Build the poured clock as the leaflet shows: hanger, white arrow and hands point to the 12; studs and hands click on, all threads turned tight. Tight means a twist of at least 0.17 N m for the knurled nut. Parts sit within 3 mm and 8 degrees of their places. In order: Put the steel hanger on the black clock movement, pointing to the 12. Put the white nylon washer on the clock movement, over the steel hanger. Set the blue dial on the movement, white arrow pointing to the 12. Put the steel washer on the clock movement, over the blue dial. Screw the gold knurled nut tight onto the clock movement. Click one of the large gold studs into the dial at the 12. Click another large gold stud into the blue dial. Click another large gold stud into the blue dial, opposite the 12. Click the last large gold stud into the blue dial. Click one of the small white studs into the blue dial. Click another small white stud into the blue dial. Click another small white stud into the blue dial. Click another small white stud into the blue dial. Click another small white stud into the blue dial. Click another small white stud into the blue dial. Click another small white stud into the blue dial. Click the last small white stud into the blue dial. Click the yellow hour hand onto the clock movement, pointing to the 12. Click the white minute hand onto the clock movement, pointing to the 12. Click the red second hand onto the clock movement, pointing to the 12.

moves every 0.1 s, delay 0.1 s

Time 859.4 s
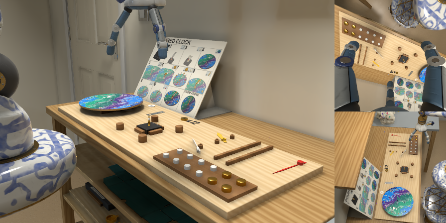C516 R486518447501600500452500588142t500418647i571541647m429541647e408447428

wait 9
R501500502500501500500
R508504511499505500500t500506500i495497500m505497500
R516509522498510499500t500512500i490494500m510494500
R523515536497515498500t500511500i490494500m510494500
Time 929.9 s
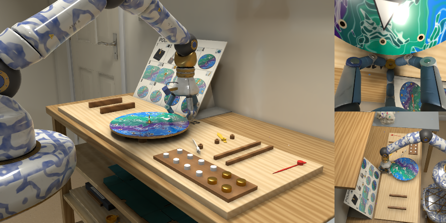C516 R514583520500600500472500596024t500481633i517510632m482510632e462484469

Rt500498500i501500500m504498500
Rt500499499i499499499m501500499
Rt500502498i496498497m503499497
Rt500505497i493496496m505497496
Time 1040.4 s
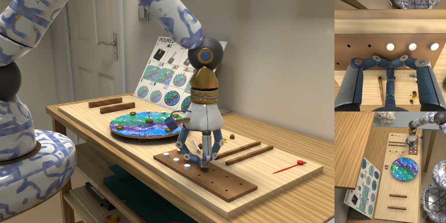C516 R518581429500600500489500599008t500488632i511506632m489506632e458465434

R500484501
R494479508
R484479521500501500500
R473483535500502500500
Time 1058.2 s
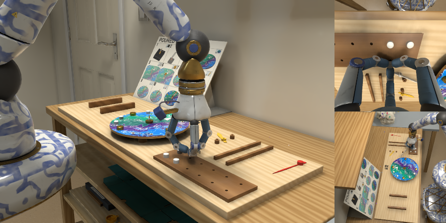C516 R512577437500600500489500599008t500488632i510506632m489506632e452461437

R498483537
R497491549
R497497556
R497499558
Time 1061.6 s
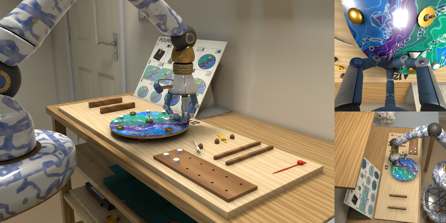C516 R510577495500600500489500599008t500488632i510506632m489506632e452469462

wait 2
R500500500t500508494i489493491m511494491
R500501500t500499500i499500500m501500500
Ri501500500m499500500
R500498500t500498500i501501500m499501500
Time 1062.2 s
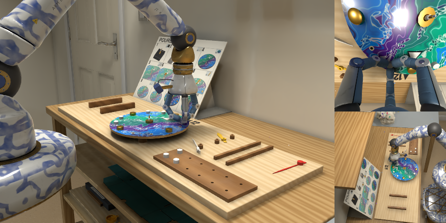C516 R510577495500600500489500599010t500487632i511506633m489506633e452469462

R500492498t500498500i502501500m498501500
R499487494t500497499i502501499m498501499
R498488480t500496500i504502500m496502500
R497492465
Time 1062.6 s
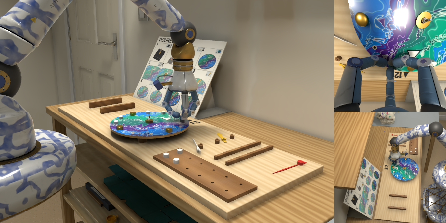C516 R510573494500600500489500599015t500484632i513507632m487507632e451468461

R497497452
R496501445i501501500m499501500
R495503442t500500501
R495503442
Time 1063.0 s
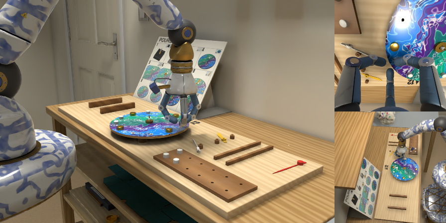C516 R508573473500600501489499599021t500481632i516509633m484509633e448462451

R496503442
R496503441
R496502441
R495504444
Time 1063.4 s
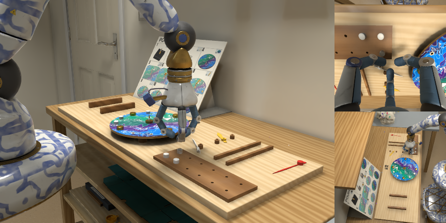C516 R506574448500600501489500599021t500482633i516509633m484509633e446458441

R496510456
R497516470
R499516485
R500512495500501500500
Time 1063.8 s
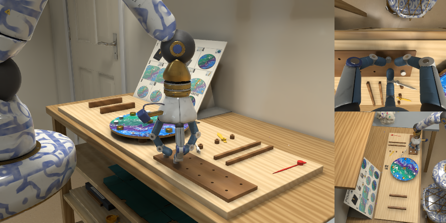C516 R504579431500600500489500599021t500482633i516509633m484509633e447458434

hold
R500502500
hold
hold
Rt500503500i498499500m502499500
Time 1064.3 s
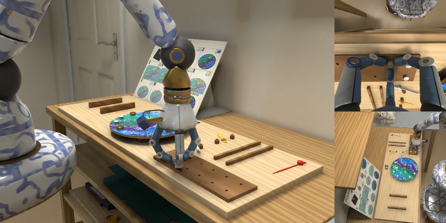C516 R504582431500600500489500599021t500482633i516509633m484509633e450459433

Rt500505500i496497500m504498500
Rt500505500
Rt500505500i496497500m504497500
Rt500504500i495498500m504497500
Rt500500499i499500500m501500500
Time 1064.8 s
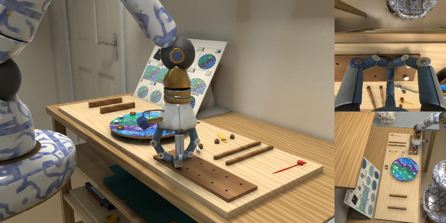C516 R504582431500600500489500599012t500487633i513507633m488507633e450459433

R500498500t500506495i491495493m508495493
R500496500t500512490i484491485m516491485
R500489500t500516488i479488480m521488481
R498482502m520489482
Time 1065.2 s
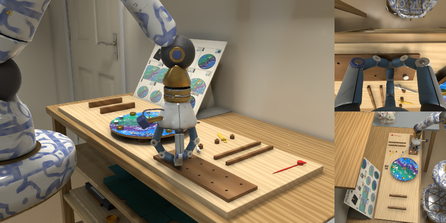C516 R504581431500600500489500599009t500488632i511506632m489506632e449459433

R490479513500499500500
R480481526500497500500
R471488538500494500500
R465494545500492501500
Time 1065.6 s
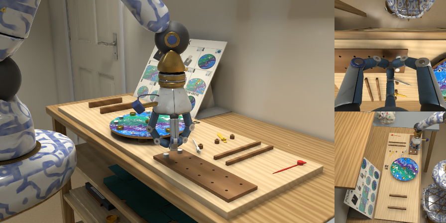C516 R500573436501600500487500599008t500489632i511506632m489507632e441455434

R462498548500491501500
R462498548500491501500
R466498545500491500500
R470499540500491500500
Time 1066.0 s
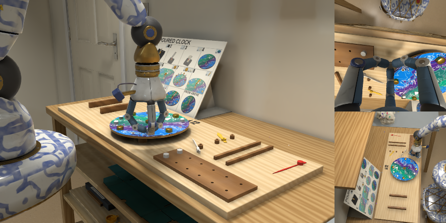C516 R485571456500600500475500597008t500489632i511506632m489507632e431451438

R477501530501492501500
R484502520501494501500
R492501509
R498500503
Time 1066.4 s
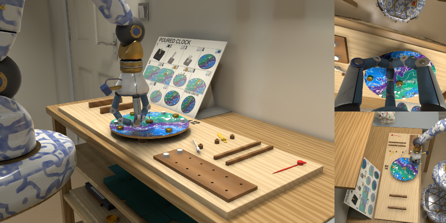C516 R475572470501600500465500594008t500489632i511506632m489507632e427450441

hold
hold
R501503500
R502507499
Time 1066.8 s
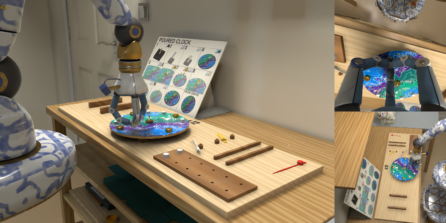C516 R475572471500600500464500593008t500489632i511506632m489507632e427450441

R502512499
R502514499
R501510499
R500505500
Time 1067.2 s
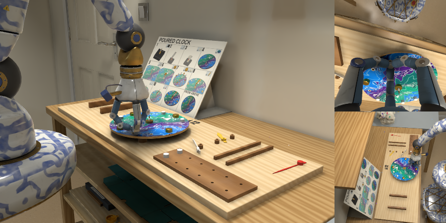C516 R475576470500600500464500593008t500489632i511506632m489507632e430452443

R500502500
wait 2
R500502500
R500504500
R500506500
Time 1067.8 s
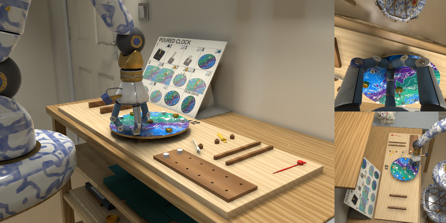C516 R475577470500600500464500593008t500489632i511506632m489507632e431452443

R500508500
R501508500
R501507500
R501502500
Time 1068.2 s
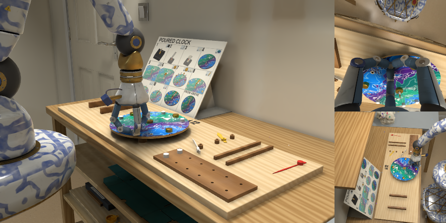C516 R475578470501600501464500593009t500489631i511506631m489507631e432452444

R500497500
R500497500
hold
hold
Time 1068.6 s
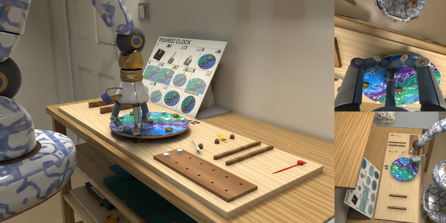C516 R475577470500600500464500593008t500489632i511506632m489507632e431452443

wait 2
Rt500508495i489493492m511493492
R500500500t500500499i499500500m501500500
Rt500499500i501500500m499500500
R501499500t500498500i501501500m499501500
R502492499t500498499i501501499m498501499
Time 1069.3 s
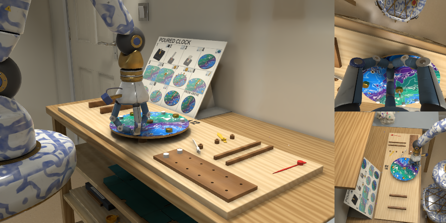C516 R475577470500600500464500593011t500487632i512507633m488507633e431452443

R505486496t500497499i502501499m498501499
R517488487500504500500t500495500i504502499m497502500
R530494477500509500500t500496501i503502500
R538500471500514501500i502501501m498501501
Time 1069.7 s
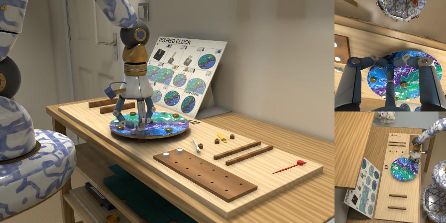C516 R480573466500600500468500595018t500483632i515509632m486509632e430451441

R541504468499516500500e523509502
R543505467499513499500e526510502
R542506468500508499500e527512499
R535511473500504500500e527513497
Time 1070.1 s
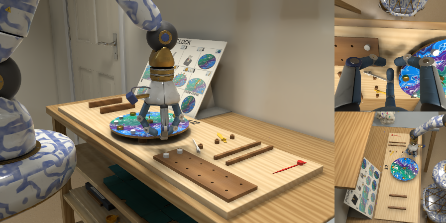C516 R498574452500600500487500599021t500482632i516509633m484509632e439455441

R526516480
R514516489
R505513496
R500507500
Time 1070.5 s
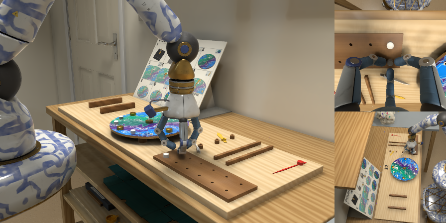C516 R507580445499600500489500599021t500482632i516509633m484509632e450460439

hold
hold
hold
Rt500505500i495498500m504497500
hold
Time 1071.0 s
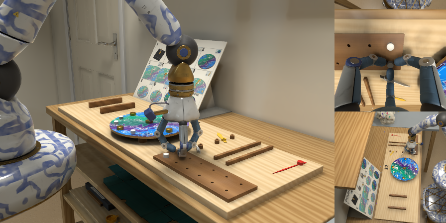C516 R507581445500600500489500599021t500482632i516509633m484509632e451461440

R499500500t500505500i495497500m504497500
Rt500504500i495497500m504498500
R500500500t500499500i499499500m501500500
Rt500505496i492495493m508496494
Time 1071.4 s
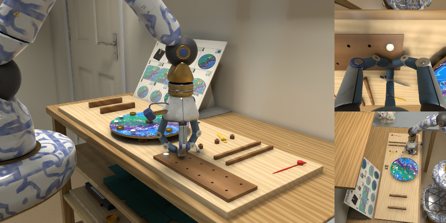C516 R506581445500600500489500599010t500487633i511507634m488506633e451461440

Rt500511491i484491485m516491486
Rt500516488i479488480m521488480
Rt500515489i480489482m520489482
hold
hold
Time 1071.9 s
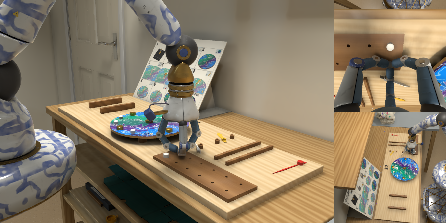C516 R507581445500600500489500599008t500488631i511506632m489506632e451461440

hold
R500499500
R500497500
R500492500
R500484501
R500479511
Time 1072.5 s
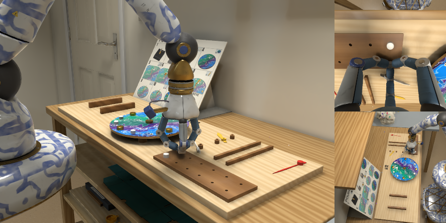C516 R507579445500600500489500599008t500488631i511506632m489506632e450460439

R500480527
R501485542
R502492552
R502497555
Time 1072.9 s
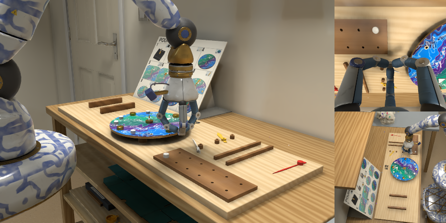C516 R507572458500600500489500599008t500488631i511506632m489506632e446458442

R501499554
R500500546
R501501533
R500502520
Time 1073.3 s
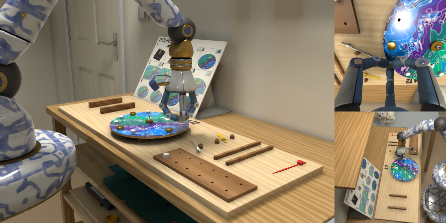C516 R508571479499600500489500599008t500488631i511506632m489506632e448462451

hold
R500500502
hold
hold
R501503500
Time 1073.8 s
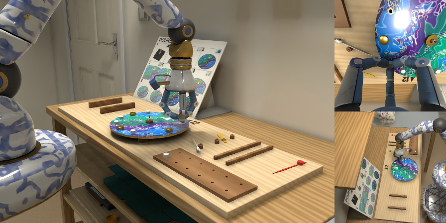C516 R508572483500600500489500599008t500488631i511506632m489506632e448463454

R501507500
R501511500
R500512500
R500510500
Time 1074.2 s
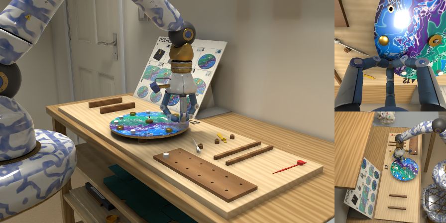C516 R508574483500600500489500599008t500488631i511506632m489506632e450464454

R500506500
hold
hold
hold
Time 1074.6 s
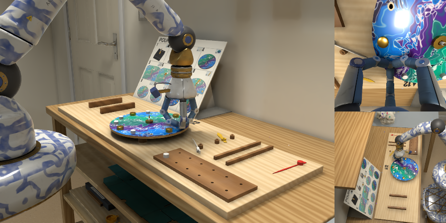C516 R508577483500600500489500599008t500488631i511506632m489506632e451465455

R500503500m519488482
R500505500
R500507500
R500509500
hold
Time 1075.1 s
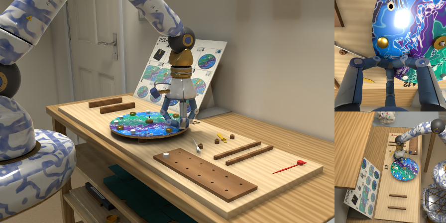C516 R508578483500600500489500599009t500488631i511507632m489506631e451465455

R501507500
R501502500
R500497499
R501496499
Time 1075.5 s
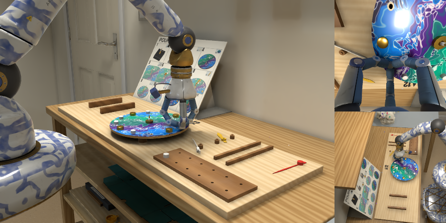C516 R508577483500600500489500599008t500488631i511506632m489506631e451465455

hold
R501498500
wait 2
R501499500t500508495i489493492m511494492
R501500500t500499500i499500500m501500500
Ri501500500m499500500
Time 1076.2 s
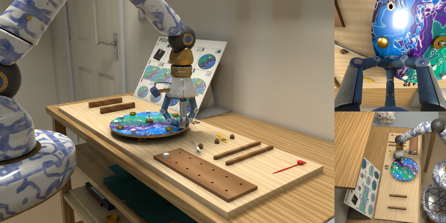C516 R508577483500600500489500599008t500488631i511506632m489506632e451465455

R500499499t500498500i501501500m498501500
R500492498t500498499i501501499m498501499
R499487495t500497499i502501499m498501499
R496488482t500497500i503502500m497502500
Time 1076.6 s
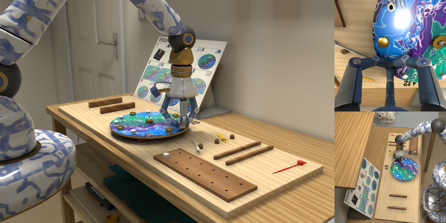C516 R509576482500600500489500599013t500486632i512507633m488507632e450464454

R493493468t500497501i503502500m497502501
R491498458
R490501454
R489503453
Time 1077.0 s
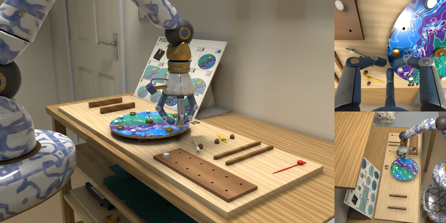C516 R506573471500600501489499599020t500482632i515509632m485509632e446460448

R489503453
R490504452
R491505454
R492511463
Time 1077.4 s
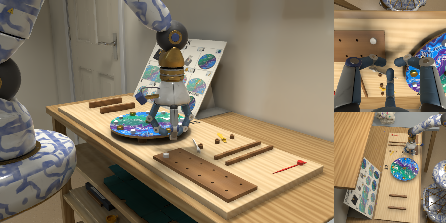C516 R501574451500600501489499599020t500482632i516510632m484509632e443456439

R494517474
R497517487
R499512495
R500506500
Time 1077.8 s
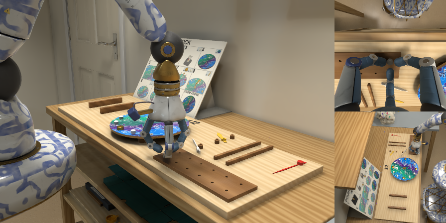C516 R498580439500600500489500599020t500482632i516510632m484509632e445457436

hold
hold
hold
Rt500505500i496497500m504498500
hold
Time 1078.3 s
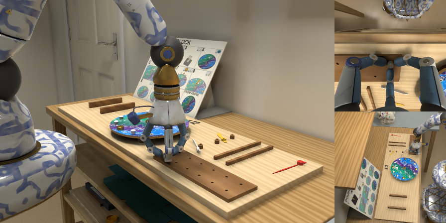C516 R498582439500600500489500599020t500482632i516510632m484509632e446457436

R499499500t500505500m504498500
Rt500504500i496498500m504497500
Rt500499500i498499500m504497500
Rt500504496i492496494m508496494
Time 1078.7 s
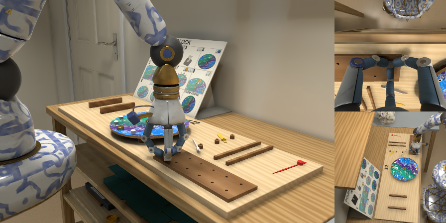C516 R498581439500600500489500599011t500487632i512507633m488507633e446457436

Rt500511492i485491487m515492487
R500500500t500514490i482490484m517490483
hold
Rm517490484
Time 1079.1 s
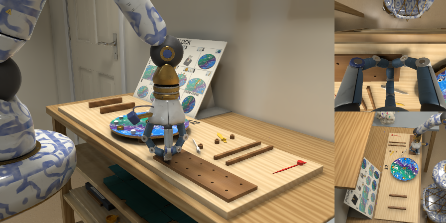C516 R498581439500600500489500599009t500488631i511506632m490506632e446457436

Rm518490484
Ri482489484m518490483
R500499500
R500497500t500513490i481489483m519489482
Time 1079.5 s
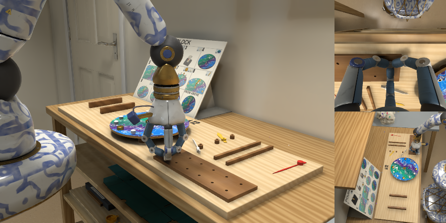C516 R498581439500600500489500599008t500488631i511506632m490506632e446457436

R500492500t500514490
R500486500i481488482m519489481
R497481507500502500500
R493479520500506500500
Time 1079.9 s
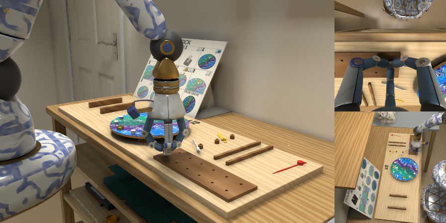C516 R498577439500600500489500599008t500488631i511506632m490506632e443456435

R488483532500515500500
R484491540500527500500
R483497543500534500500
R483498543500537500500
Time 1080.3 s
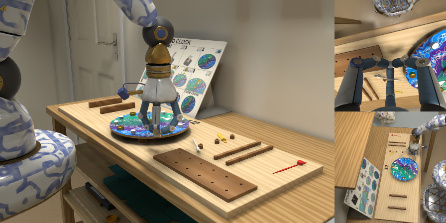C516 R493571453501600500517500598008t500488631i511506632m490506632e436453439

R486499537500535500500
R490501527500529500500
R494502516500519501500
R497501507501509500500
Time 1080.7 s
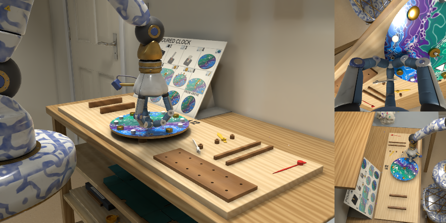C516 R488572467500600499559500581008t500488631i511506632m490506632e433453445

R499500501501502500500
hold
hold
R502503500
